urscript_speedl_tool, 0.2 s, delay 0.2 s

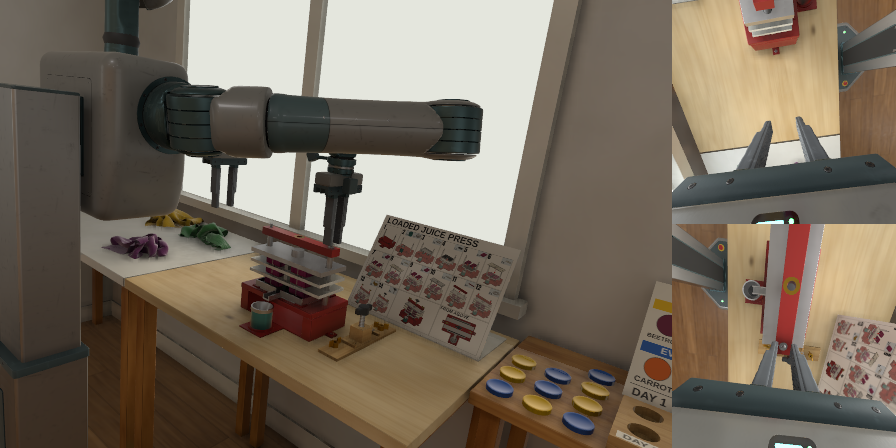R 25 294 1111, 0 100 0, 65 0 76, 23. L -311 290 1381, 0 100 0, -63 0 -77, 44. Base. Camera 542, 3 22 97, 99 -11 0

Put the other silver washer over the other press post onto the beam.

speedl(in_tool([-0.104, 0.178, 0.035, 0.00, 0.00, 1.37]), a=5) # right
rq_move(203) # right
speedl(in_tool([0.000, 0.000, 0.000, 0.00, 0.00, 0.00]), a=5) # left
rq_move(168) # left
set_base([0.000, 0.000, 0.00])
